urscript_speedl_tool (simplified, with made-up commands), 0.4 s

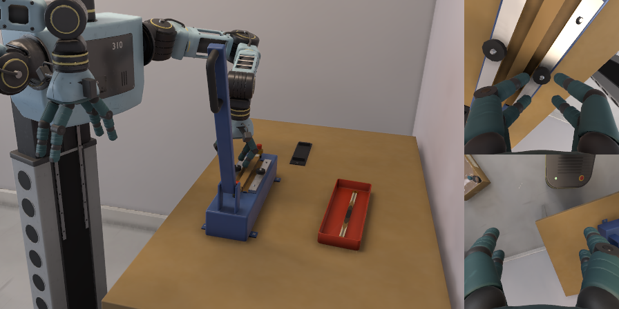R -269 336 854, 0 100 0, 57 0 82, 112, tips 19 -66 131, 19 66 131, -19 66 131, -19 -66 131. L 24 540 1264, -3 99 11, -96 0 -29, 32, tips 19 24 131, 19 -24 131, -19 -23 131, -19 23 131. Base. Camera 640, 1 38 92, 100 -3 0

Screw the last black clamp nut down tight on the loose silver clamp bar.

right: speedl(in_tool([0.000, 0.000, 0.000, 0.00, 0.00, 0.00]), a=5)
right: rq_move(0)
right: set_thumb([0.000, 0.000, 0.000])
right: set_index([0.000, 0.000, 0.000])
right: set_middle([0.000, 0.000, 0.000])
right: set_ring([0.000, 0.000, 0.000])
left: speedl(in_tool([0.015, 0.033, -0.002, -0.25, -0.01, -2.12]), a=5)
left: rq_move(182)
left: set_thumb([0.000, 0.000, 0.000])
left: set_index([0.000, 0.000, 0.000])
left: set_middle([0.000, 0.000, 0.000])
left: set_ring([0.000, 0.000, 0.000])
set_base([0.000, 0.000, 0.000])
